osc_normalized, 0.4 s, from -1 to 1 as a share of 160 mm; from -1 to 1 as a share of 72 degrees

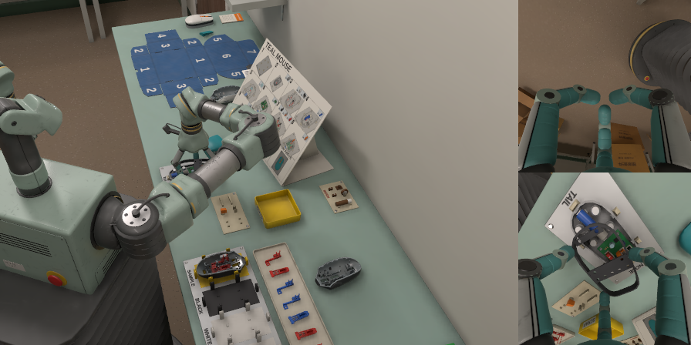R 507 -127 63, 0 -1 -100, 79 -61 0, 88, tips 0 -54 146, 40 22 147, -49 28 146. L 373 374 132, 0 0 -100, -8 -100 0, 14, tips 0 15 132, 13 -8 132, -13 -7 133. Base. Camera -548 -645 1175, 69 20 -70, 30 -95 1

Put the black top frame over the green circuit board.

[0.014, 0.088, -0.027, 0.002, 0.000, 0.096, -0.03, 0.000, 0.000, 0.000, 0.000, 0.000, 0.000, 0.000, 0.000, 0.000, 0.000, 0.000, 0.000, 0.000, 0.000, 0.000, 0.80, 0.000, 0.000, 0.000, 0.000, 0.000, 0.000, 0.000, 0.000, 0.000, 0.000, 0.000, 0.000]
